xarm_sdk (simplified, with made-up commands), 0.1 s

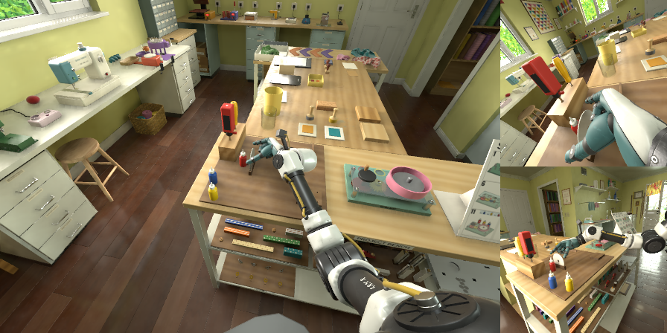R 660 -295 92, 51 70 -50, 81 -58 1, 71, tips 15 -12 123, 15 104 124, 6 44 74, -10 40 66, -22 39 60. Base. Head -23 42. Camera 76 -36 617, 67 -29 -69, -39 -92 0
arm.set_servo_cartesian([660.1, -294.8, 92.1, 179.4, -60.2, 54.9])
arm.set_gripper_position(626)
arm.move_thumb(15.1, -11.8, 122.9)
arm.move_index(15.1, 103.8, 124.3)
arm.move_middle(6.2, 43.9, 74.0)
arm.move_ring(-9.8, 40.2, 66.0)
arm.move_little(-21.6, 38.8, 59.8)
base.move(0.0, 0.0, 0.0)
head.move(-22.9, 42.4)

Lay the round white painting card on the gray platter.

arm.set_servo_cartesian([659.8, -294.3, 79.1, 179.2, -60.4, 54.9])
arm.set_gripper_position(628)
arm.move_thumb(15.2, -11.3, 123.3)
arm.move_index(15.2, 105.5, 123.8)
arm.move_middle(6.3, 43.0, 74.9)
arm.move_ring(-9.8, 40.1, 66.0)
arm.move_little(-21.4, 38.8, 59.4)
base.move(-0.1, 0.0, 0.0)
